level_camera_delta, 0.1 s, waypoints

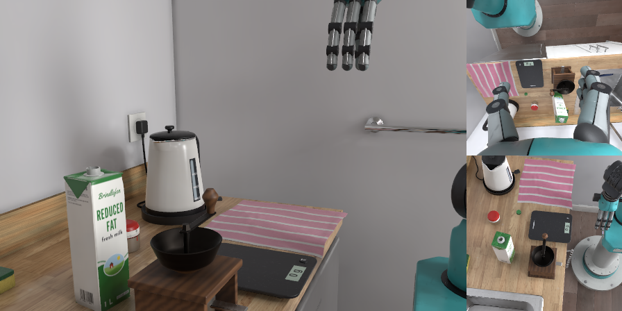R 166 -3 627, -2 100 -1, -40 -1 -92, 105, tips 0 -61 122, 19 59 124, 0 59 124, -19 59 124. Camera 395, 0 20 98, 100 1 0

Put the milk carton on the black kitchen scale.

R469512505496502510493t500504500i500496500m500496500r500496500
